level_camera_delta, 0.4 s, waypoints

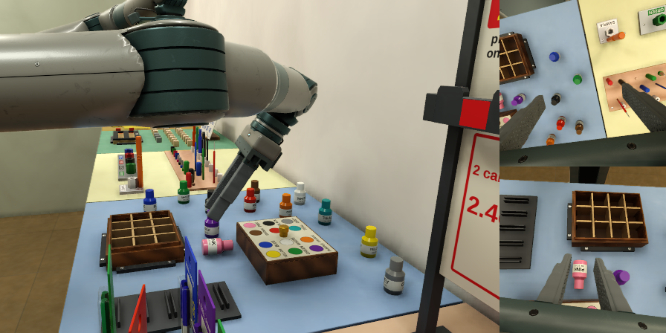R -59 261 683, -53 84 -10, -18 0 98, 38. L -191 94 982, 0 100 0, -24 0 97, 128. Base. Camera 353, 1 25 97, 100 -3 0

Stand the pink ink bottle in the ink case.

R507573502499491504500 L500500500 B500500500
